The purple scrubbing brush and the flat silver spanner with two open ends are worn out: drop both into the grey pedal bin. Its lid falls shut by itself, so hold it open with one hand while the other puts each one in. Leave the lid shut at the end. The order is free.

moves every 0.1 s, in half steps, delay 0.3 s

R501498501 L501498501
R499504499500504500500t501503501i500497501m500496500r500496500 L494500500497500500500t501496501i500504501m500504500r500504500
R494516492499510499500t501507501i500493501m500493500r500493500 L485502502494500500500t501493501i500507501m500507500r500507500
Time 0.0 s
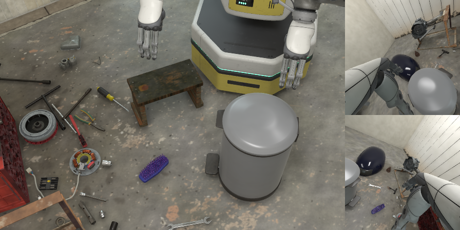C555 R478730485500600500476500403103t509490633i525612635m507613635r489613631e429719563 L575735456500600500524500597104t509510633i525388635m506387635r489387631e663712485

R488530486500520497500t502510500i500490500m500490500r500490500 L475504504490500499500t502490500i500510500m500510500r500510500
R483542482500528497500t502510500i500490499m500489500r500490500 L470504503489500498500t501495500i500505500m500501500r500505500
R480554477499532499500t500499500i500502500m500499500r500495500 L463506502487498499500t500489501i500505501m500503500r500505500
R476562473499536499500t500513501i500494501m500494500r500495500 L456510504484498499500t500499500i500500499m500502500r500501500
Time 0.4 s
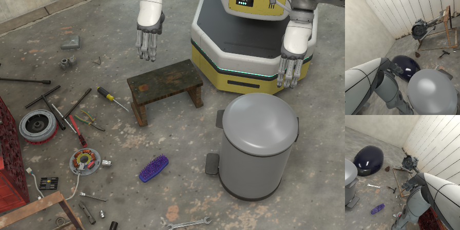C555 R477733483501600500470500405095t510495634i525606636m507607635r489608631e429720563 L572735456500600497524503597095t510504634i525394636m506393635r489392631e662712484

R472566472499538499500t500502500i500497500m500498500r500499500 L451512504483500498500t500498500i500502500m500505500r500504500
R469570472499538499500t500501499i500499499m500496500r500498500 L448512504480500498500i500501499m500504500
R466574472499538499500t500498499i500500499 L445516504480498498500t500489500i500506501m500504500r500502500
R464580471499536499500t500508500i500496500m500496500 L444518503480498498500t501473499i499514501m500507500
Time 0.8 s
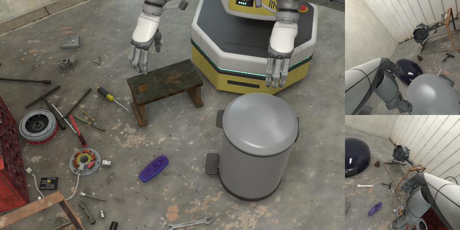C555 R472746478503600499447501415078t511505635i525600636m506600635r489599631e429723561 L563737456502599487523512596082t511497635i525399636m506397635r489398631e654710482

R463582469500536500500t501524499i499486500m500492499 L444520503479500497500t500501500i500501500m500501500
R463586469500538500500t500501500i500499500m500499500 L442522504479500497500t498511499i500495499
R464588471499538501500t499492499m500503500 L445522504479500500500m500497500
R466592472499538501500t498486500 L446524506479500500500e439490502
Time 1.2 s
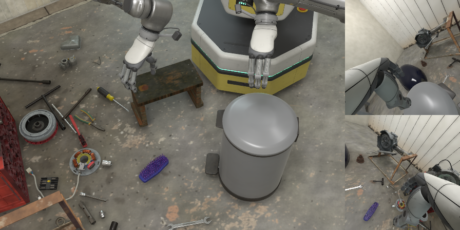C555 R465763471504600498425502434071t512509634i525596636m506596635r489598631e430730557 L551741456504596472523526594059t513481635i524409637m506404635r489400631e642709480

R469596475500538503500 L448526504480500498500e437482508
R473596476499538501500i500501500 L448526504479498497500e434474513
R479598476499538501500 L453530504477498498500e433472518
R485596478497538503500 L455528505479500500500e432476519
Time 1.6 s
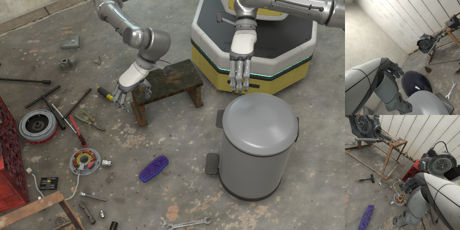C555 R457783464504600497409502458074t511506634i525596635m506597635r489598631e432738552 L539746456506590458523540589080t511497634i525401635m506401635r489400631e628708479

R495594482496536504500e530540460 L458530505480500498500e432482519
R501592484495536503500e535538461 L461532505479500497500e428486524
R508588485495538503500e537536458 L466534505479500497500e429490525
R514584488495538503500e542536457 L473534503480500498500e433494526
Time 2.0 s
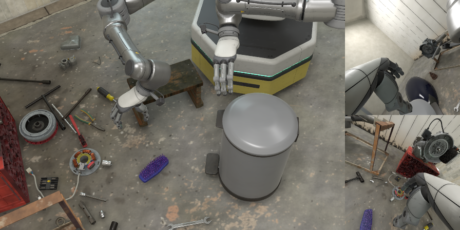C555 R452805459502600496401501486076t511504634i525597636m506597635r489598631e437750544 L528753456508582444523553582080t511497634i525401635m506401635r489400631e613702483

R521578489493536505500e547534456 L479534503482498500500e436498526
R526578492493536505500e550534456 L480534504483498498500e435502528
R532574491492536506500 L483534504483500498500e439502529
R536570492492536506500 L488532505486500498500e446504527
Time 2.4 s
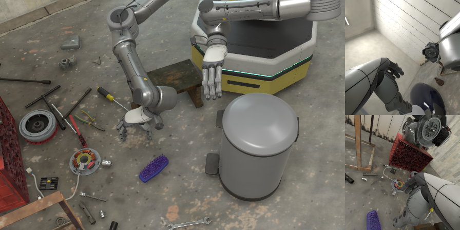C555 R454825456498600492401499514076t511504634i525597636m506597635r489598631e445757535 L521760455510572432524565572080t511497634i525401635m506401635r489400631e598699488

R537564495493534507500e564534458 L492528503490500499500e459510519
R537558495493532507500e564528461 L495524503493500499500e471516509
R531544496495526506500 L497522503
R525534499496518504500 L497518503497500500500
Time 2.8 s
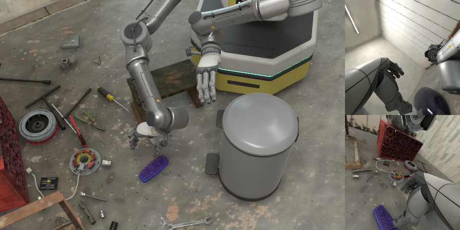C555 R461842454492599488409497541076t511504634i525597636m506597635r489598631e457766527 L518768456512564424525572565080t511497634i525401635m506401635r489400631e585699495

R517518499497510503500 L499510501
L501504501
hold
R500496500
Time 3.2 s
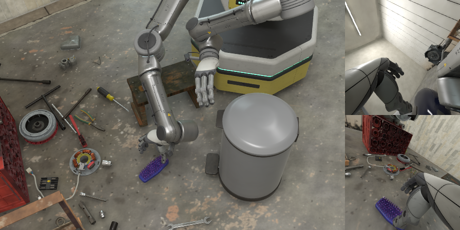C555 R466851453485598486417495556076t511504634i525597636m506597635r489598631e468771521 L517772456512562422525574562080t511497634i525401635m506401635r489400631e580702496

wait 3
R500494500 L503496500
hold
L501496501
hold
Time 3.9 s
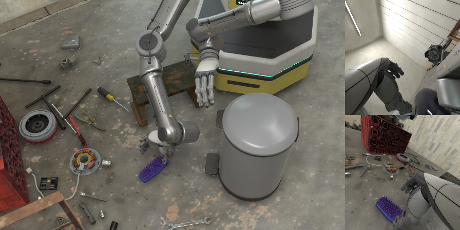C555 R467851453485598486418495557076t511504634i525597636m506597635r489598631e470772520 L517773456512562422525574562080t511497634i525401635m506401635r489400631e580702496

hold
L500500500
R501510501e504514498 L500510500e499516499
R501526501e504532498 L501526501e499532499
R500536500e503542500 L501536501e500542500
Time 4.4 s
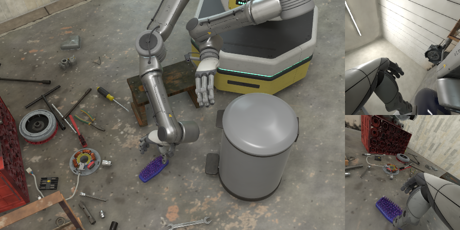C555 R467851453485598486418495557076t511504634i525597636m506597635r489598631e470772520 L517772456512562422525574562080t511497634i525401635m506401635r489400631e580702496

R500532500e501540499 L501534501e500540500
R500522500e503530500 L501524501e500530500
R500508500
hold
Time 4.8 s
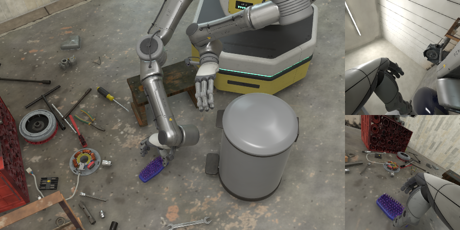C555 R467858453485598487418495557076t511504634i525597636m506597635r489598631e470777520 L517779456512562422525574562080t511497634i525401635m506401635r489400631e580707496

hold
L501500499
hold
R500500503 L503502500
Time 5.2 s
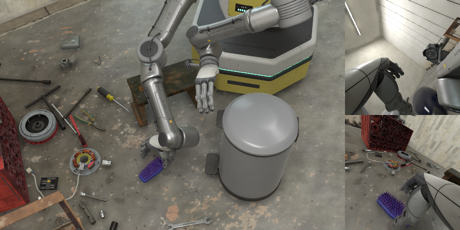C555 R467860453485598486418495557076t511504634i525597636m506597635r489598631e470781520 L517781456512562422525574562080t511497634i525401635m506401635r489400631e580710496

R500510503 L507512498
R501522501 L511522494
R503534503 L516526491
R500540503 L522522488
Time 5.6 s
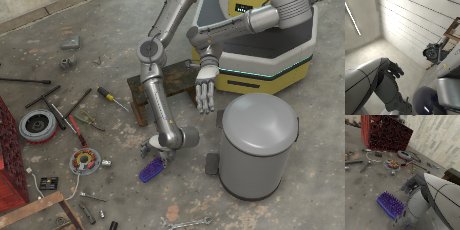C555 R467860453485598486418495557076t511504634i525597636m506597635r489598631e470781520 L517782456512562422525574562080t511497634i525401635m506401635r489400631e580711496

R500540503 L525510485
R501536501 L523494486500498500500e510486501
R500526500 L518476489501496501500e502466515
R500516500t500501500i500498500m500497500r500498500 L512458492502494507500e504450522
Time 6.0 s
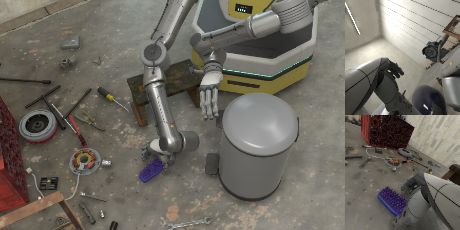C555 R467868454485598487418495557076t511504634i525597636m506597635r489598631e473785520 L521787453512562422525574562080t511497634i525401635m506401635r489400631e581714494

R501506501t501504500i500496500m500495500r500495500 L519442490505490515500e513440525
Ri500496500m500495500r500495500 L526428489510486522500e533440514
R499498501t501504500i500495500m500495500r500495500 L533420487514482526500
Rt501504500i500495500m500495500r500495500 L540416485514480529500i500502500m500502500r500502500
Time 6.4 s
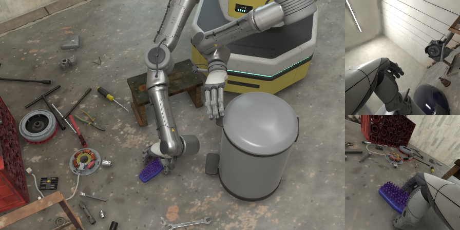C555 R467874454485598487418495557075t511505634i525596636m506595635r489597631e476788520 L525781451512563423520574564082t511499633i525401635m506401635r489400631e582707496

Ri500495500m500495500r500495500 L545418486511480529500i500506500m500506500r500506500
Rt501504500i500495500m500495500r500495500 L549420487511480529500i500509500m500509500r500509500
Rt501504500i500495500m500495500r500495500 L553422489514480529500i500511500m500511500r500511500
Rt501505500i500495500m500495500r500495500 L557424487514480529500i500511500m500511500r500511500
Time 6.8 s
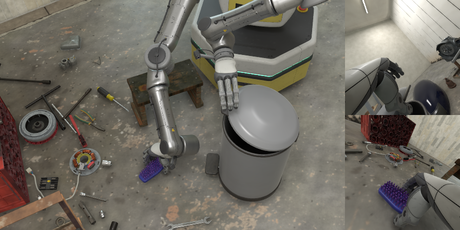C555 R467874454485598486418495557064t512509634i525590636m506589635r489590631e476788520 L532764449508572431496570572082t510500633i525402635m506402635r489401631e593694498

Rt501505500i500495500m500495500r500495500 L563426487511480529500t500497501i500502500m500502500r500505500
Rt501505500i500495500m500495500r500495500 L570430488511478529500t501492501m500497500r500502500
Rt501505500i500498500m500495500r500495500 L576436487513478530500t501486501i500500499m500497500
Rt500499500i500500499m500495500r500495500 L579440487514480529500t501482500i500505499m500501499
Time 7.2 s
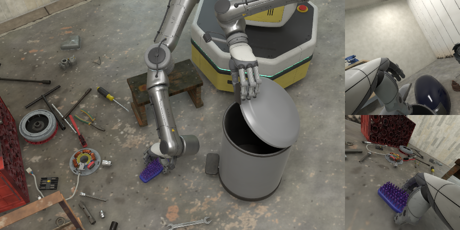C555 R467874454485598486418495557054t512513634i525584636m506583635r489584631e476788520 L543748447501579439470558576069t510500633i524415635m506415635r489415631e611686498

Rt500503500i500498500m500500499r500495500 L587446487514480529500t500486500i500505500
R500496500t501509499i500494499m500499499 L591452485513478530500t500487499i500508500m500507499r500502500
R501490499t501515498i500492499m500498499 L593460487513478530500t500489499i500509500m500509500r500506500
R500480500t501516498i499491499m500496499 L589468488513482528500t500490498i500509499m500509500r500509500
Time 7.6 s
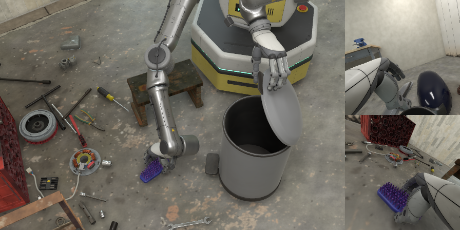C555 R467874454485598487418495557051t512513634i525583635m506578636r489578631e476788520 L559735445491584446447542574056t512486634i524416635m506413635r489415631e630682499

R500466500t501516498i499490498m500495499r500499500 L572478492510484522500t500491498i500508499m500508500r500511500
R501454501t501515498m500494499 L551484494508488515500t499503501i500494501m500498501r500499500
R501444501t501515498 L524490497t499506502r500495500
R500440500t501515498i499490499m500495499 Lt499508502
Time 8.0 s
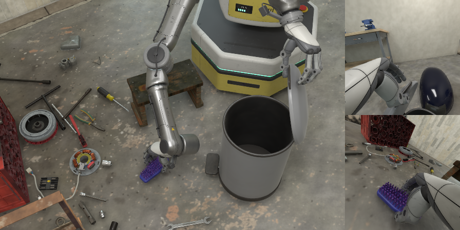C555 R467872454485598486418495557048t513516634i525582635m506579635r489575631e475787520 L578728442479585452430521568034t515475633i524427634m506423635r489422631e652684502

R500450500t501515498 Lt500503500
R500462500t501515498 Lt500500499
Rt501515498
R500494500t501515498 L501498501t500499500
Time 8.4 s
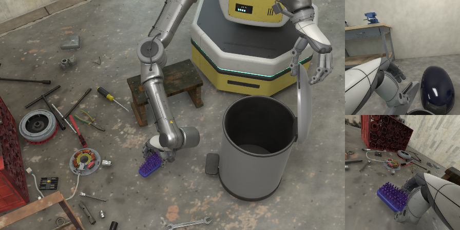C555 R467860454485598486418495557048t513516634i525581635m507579635r489575631e470781520 L583726442477585453426516566044t514480635i525420636m506420635r489419631e658685503

Rt501515498
Rt501515498
R503492500t501515498 L500498503t500498500i500503500m500503500r500503500
R510478498496494502500t501515498 L496500504t501495500i500505500m500505500r500505500
R518458495492488500500t501515498 L495500506i500505500m500505500r500505500
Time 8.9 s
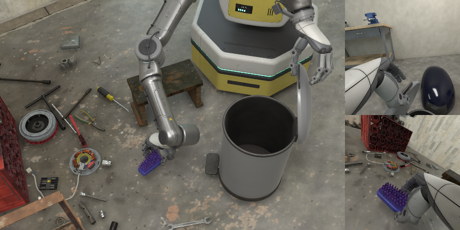C555 R467857454485598486418495557048t513516634i525581636m507579635r489575631e468779520 L583726442477585453426516566043t514479634i525420636m506420635r489419631e658685503

R526438492490484499500t501515498e476456503 L495500506t501496500i500505500m500505500r500505500
R533422490489480501500t501515498 L495498506t501496500i500505500m500505500r500505500
R539412489487476499500t501515498 L496498507i500506500m500505500r500505500
R542408489487474499500t501515498 L496500507t501496500i500506500m500505500r500505500
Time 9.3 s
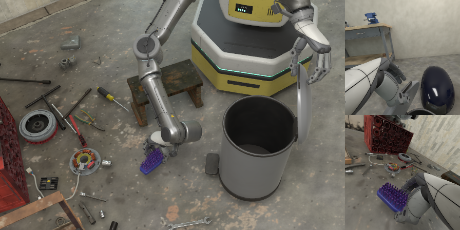C555 R469852453485597483415496553048t513516634i525581636m507579635r489575631e466776521 L582727442477585453426516566035t514475634i525424636m506424635r489424631e658685503

R545404489487472499500t501515498e484428499 L495500506t501496500i500506500m500505500r500505500
R548404492487472499500t501515498e491428498 L495500506t501496500i500506500m500505500r500505500
R548406492490474499500t501515498 L495498506t501496500i500506500m500506500r500505500
R549408493490474499500t501515498 L495498506t501496500i500506500m500506500r500505500
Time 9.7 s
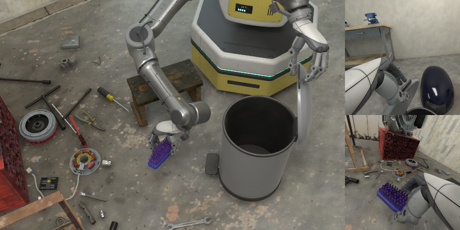C555 R477834450489595471407501538048t513516634i525581636m507579635r489575631e460764522 L581727443477585453426516566024t515471634i525431636m506430636r489430631e657685503

R554410494489474501500t501515498 L496500507t501496500i500506499m500506499r500505500
R554410494490472502500t501515498 L497500506t500499500i500503499m500506499r500505500
R555412496490472502500t501515498 Lt500501500i500501499m500505500r500505500
R561414498490472502500t501515498 Lm500504501r500506500
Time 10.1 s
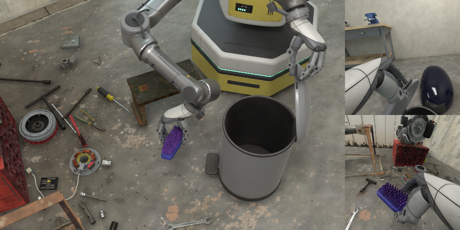C555 R488814448497592461402504517048t513516634i525581636m507579635r489575631e458750522 L580727444477585453426516565013t516466634i525438636m506437636r489436632e656684502

R565418499490474502500t501515498 L500498503t501494499i499504499m500499500r500505500
R568422499489472503500t501515498 Lt501487497i499506499m500499499
R572426500488472505500t501515498i499490498 Lt502483495i499509497m500502497
R577432504486472506500t501515498 Lt501486496
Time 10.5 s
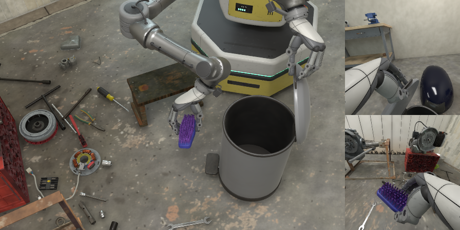C555 R501795447504589454400502496048t513516634i525581636m507579635r489575631e458738522 L579727445477585453426516565010t516467634i525439635m506443636r489442632e655684502

R584444505485472505500t501515498 Lt501486496i498511496r500501500
R587456505482472505500t501515498 Lt501486496m500501500
R591474506479472505500t501515498 Lt501486496
R595494508476474506500t501515498 Lt501486496
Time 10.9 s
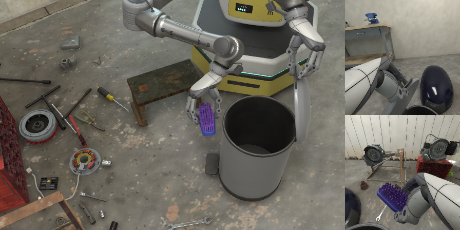C555 R518779447511585448403497475048t513516634i525581636m507579635r489575631e463729521 L579727445478585453426516565006t516464634i525440636m506444634r489446632e655684502

R592518508475478504500t501516498 Lt501486496
R585534507475482501500t501516498 Lt501486496
R573544506477486498500t501515498e554514473 Lt501486496
R558542504482490500500t501515498e554496479 Lt500486496
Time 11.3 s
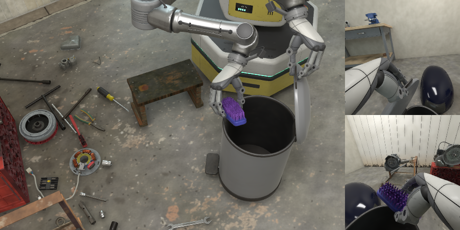C555 R538773448519577439411488457048t513516634i525581635m507579635r489575631e471726516 L579727445478585453426517565005t516464634i524440636m506445633r489446632e655684502

R538534502487492499500t501516498m500496499e546492485 Lt500486496
R523522502491496498500t500510499i499494499m500497500e528498490 Lt500486496
R509510502496498499500t500502500i500499500m500499500 Lt500486496
Rt500499500i500501500m500501500r500501500 Lt500486496
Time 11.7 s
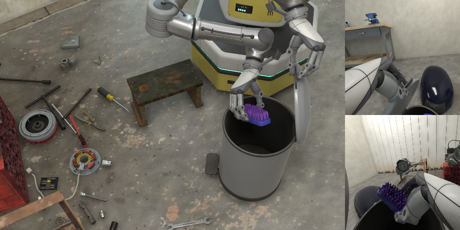C555 R554781448526566429416479450048t513516634i525581635m507578635r489575631e484728510 L579727445478585453426517565005t516464634i524440636m506445633r489446632e655684502

Lt500486496m500500501
Rt500499500i500501500m500501500r500502500 Lt500486496
Ri500501500m500501500r500502500 Lt500486496
Rt500497500i500505500m500506500r500506500 Lt500486495
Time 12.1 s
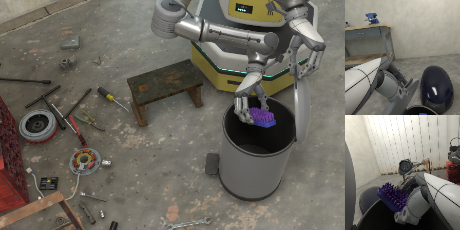C555 R557784448528562427417478449050t513514634i525582636m507579636r489575631e487728509 L579727445478585453426517565005t516464634i524440636m506445634r489446632e655684502

Rt499495500i500508500m500510500r500512500 Lt500485495
Rt499496500m500509500r500514500 Lt500485495
Rt500499500 Lt500486496
Rm500502500 Lt500486496i499511496
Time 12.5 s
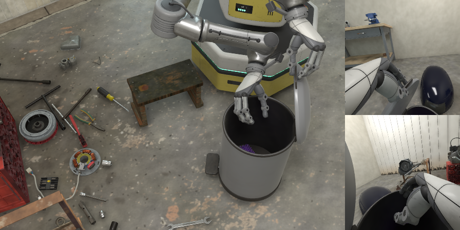C555 R557784448528562427417478449053t512513634i525584636m507582635r489578631e487728509 L579727445478585453426517565005t516464634i524440636m506445634r489446632e655684502

Rm500501500r500501500 Lt499486496
Lt499485496m500499501
Lt499485496
Lt499485495
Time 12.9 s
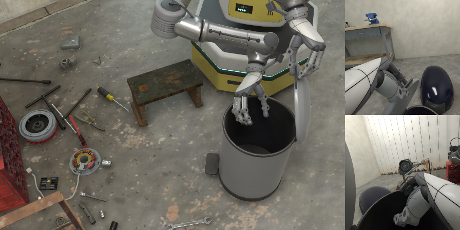C555 R557784448528563427417478449064t512510634i525591636m507591635r489592631e487728509 L579727445478585453426517565006t516464634i525440636m506445634r489446632e655684502

Lt499485495
Lt499485495
Lt499485496
Lt499485496
R500500503 Lt499485496
Lt499485495
R500500500 Lt499485495
Lt499485495
Lt499485495
Lt499485496
Rt501506501i500507499m500502500 Lt499485496
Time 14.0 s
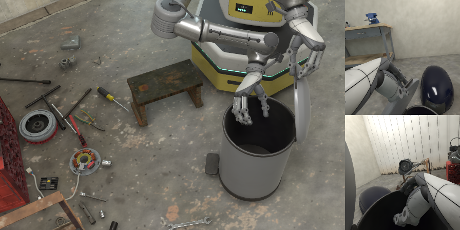C555 R557784448528562427417478449064t512510634i525591636m507591635r489592631e487728509 L579727445478585453426516565006t516464634i526440636m506445634r489446632e655684502

Rt505530501i501521497m500516502r499507500 Lt499485496
Rt510559492i503545485m499540498r498527497 Lt499485495
Rt516579472i503549477m498562482r495549486 Lt499485495
Rt513563468i502539475m498549479r494551477 Lt499485495
Rt508535476i501518485m499526484r495535478 Lt499486495
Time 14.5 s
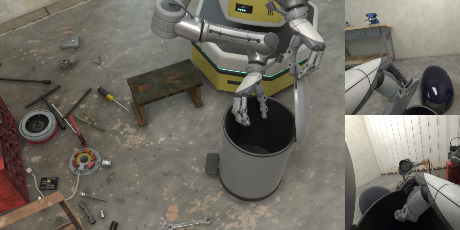C555 R557784448528563427417478449059t515528636i526605634m507601637r488596632e487728509 L579727445478585453426516565006t516464635i526440636m506445634r489446632e655684502

Rt503511491i500508492m500511490r497514488 Lt499486495
Rt501503498i500504496m500508493r499506494 Lt499485496
R499498501t501504496m500506494 Lt499485496m500498501
R490498493504498501500t501504495 Lt499485496
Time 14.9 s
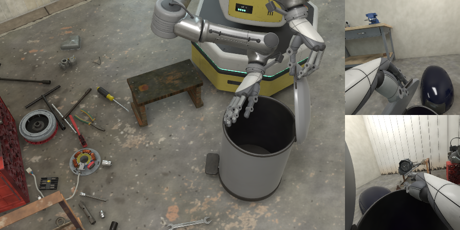C555 R557784448528563427417478449039t529599606i529652608m505658617r482653609e487728509 L579727445478585453426517565006t516464634i526440636m506445634r489446632e655684502

R476500481510496504500i500501498 Lt499485496
R459502465517494505500 Lt499486496m500502499
R441506455522492506500i500500499 Lt499486496
R426514447526488504500t500501500i500499501 Lt499486496
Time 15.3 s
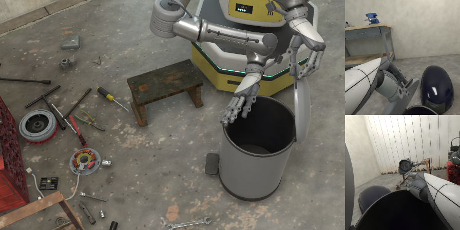C555 R556785447528565429418478448040t530604601i529655605m505665611r481656605e486728509 L579727445478585453426516565006t516464635i526440636m506443635r489446632e655684502

R418522442528484501500 Lt499486495
R415532442525482499500 Lt499486495
R416544446525480496500 Lt499486495
R420558452522478493500 Lt499486496
